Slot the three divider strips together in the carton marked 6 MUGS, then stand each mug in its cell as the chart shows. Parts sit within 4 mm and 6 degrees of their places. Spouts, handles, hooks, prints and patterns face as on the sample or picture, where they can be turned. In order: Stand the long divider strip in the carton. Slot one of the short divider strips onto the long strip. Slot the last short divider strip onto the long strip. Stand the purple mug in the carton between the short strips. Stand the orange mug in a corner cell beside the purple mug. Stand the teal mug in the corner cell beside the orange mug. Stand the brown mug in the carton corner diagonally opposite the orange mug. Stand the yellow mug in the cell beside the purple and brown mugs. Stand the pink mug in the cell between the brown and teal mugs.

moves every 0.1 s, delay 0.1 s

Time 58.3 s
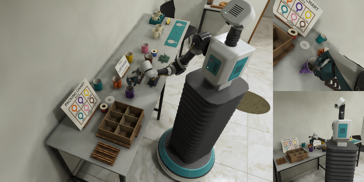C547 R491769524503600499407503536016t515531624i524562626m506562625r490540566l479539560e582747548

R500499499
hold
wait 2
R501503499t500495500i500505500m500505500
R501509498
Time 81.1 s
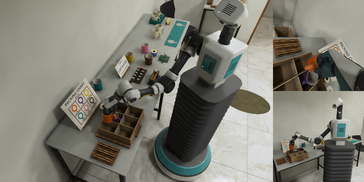C547 R457757445503600505404504472000t515536625i523553622m504550616r490540566l479539560e547731485

hold
hold
hold
hold
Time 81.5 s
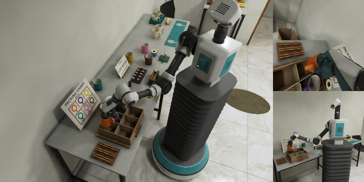C547 R457756439502600506405504468000t515536625i523553622m504550616r490540566l479539560e545731483

hold
hold
hold
hold
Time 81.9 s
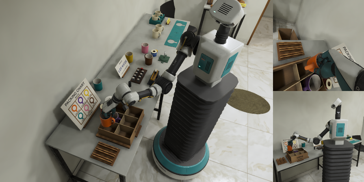C547 R456757440502600506405504468000t515536625i523553622m504550616r490540566l479539560e544731484

hold
hold
R502504499501501501500
R502510499502502501500
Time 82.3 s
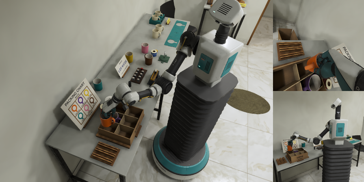C547 R457756439502600506405504468000t515536625i523553622m504550616r490540566l479539560e544731484

R503513499502502501500
R502512500
R502511500
R502511500
